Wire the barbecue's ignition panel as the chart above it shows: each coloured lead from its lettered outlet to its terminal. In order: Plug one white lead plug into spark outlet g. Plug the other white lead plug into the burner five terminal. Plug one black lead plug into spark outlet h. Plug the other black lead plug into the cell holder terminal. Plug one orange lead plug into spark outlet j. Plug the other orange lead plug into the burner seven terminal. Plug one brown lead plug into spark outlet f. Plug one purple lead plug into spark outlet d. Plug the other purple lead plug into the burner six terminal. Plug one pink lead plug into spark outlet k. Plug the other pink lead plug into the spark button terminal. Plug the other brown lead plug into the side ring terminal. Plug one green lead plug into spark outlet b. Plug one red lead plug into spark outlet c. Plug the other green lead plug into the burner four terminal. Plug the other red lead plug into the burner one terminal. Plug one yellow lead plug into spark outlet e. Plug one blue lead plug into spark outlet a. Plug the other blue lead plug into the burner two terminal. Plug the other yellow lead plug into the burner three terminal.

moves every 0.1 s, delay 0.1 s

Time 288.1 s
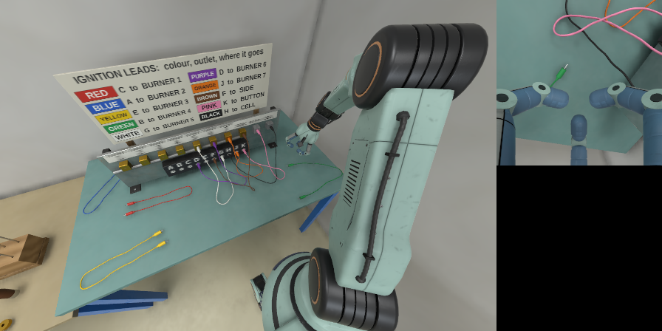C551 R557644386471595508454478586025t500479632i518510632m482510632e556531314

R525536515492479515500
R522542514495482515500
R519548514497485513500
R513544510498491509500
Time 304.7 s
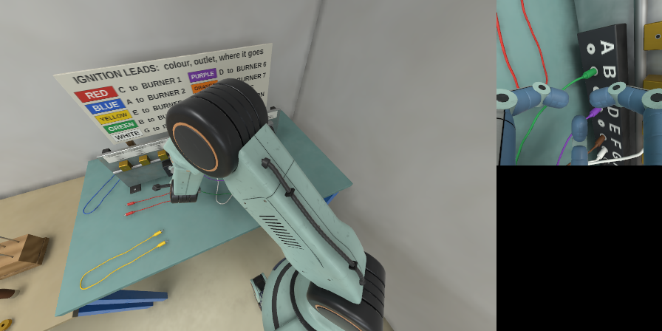C551 R427654350460571558528449581026t500479633i518510633m482511632e492535292

R506495494492479488500
R505495495492479490500
R504496496493483493500
R503498497495486496500
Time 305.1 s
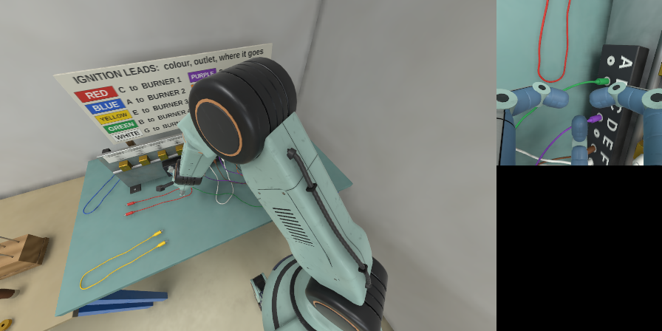C551 R429653347458582538496457590026t500479633i518510633m482511632e499531294

R504499498496488496500
R504499498495486497500
R503498497494482498500
R503498497494478499500
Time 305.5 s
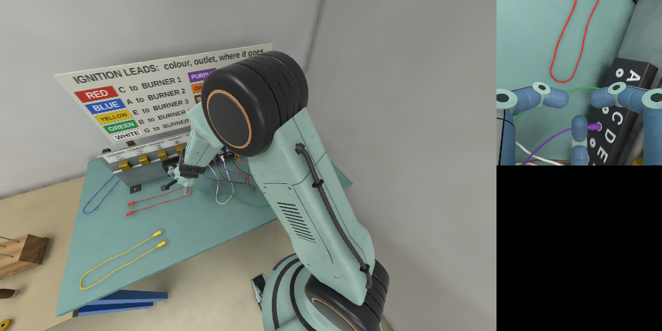C551 R430652345455587522474464590026t500479633i518510633m482511632e502530296

R503499498494476500500
R504500497494476501500
R504501497494476502500
R504503498494478503500
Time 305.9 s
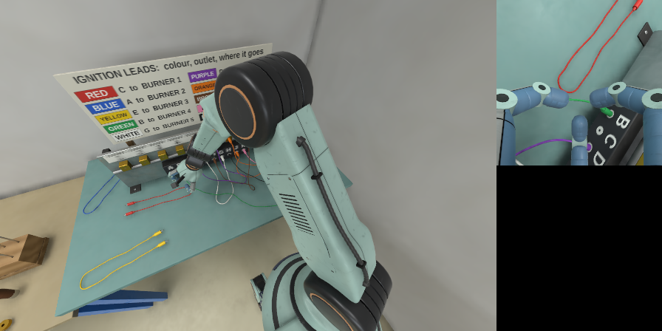C551 R431652343451587497444471578026t500479633i518510633m482511632e504533302

R503506498495483503500
R502508498496490502500
hold
hold
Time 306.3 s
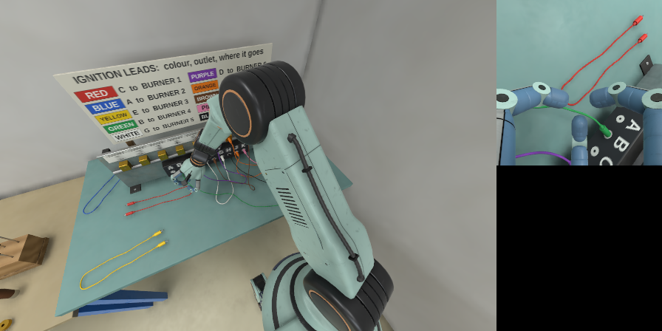C551 R432654341449585484432473569026t500479633i518510633m482511632e504537307

R500500500500500500500
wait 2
B500503500
B500508500
B500514500
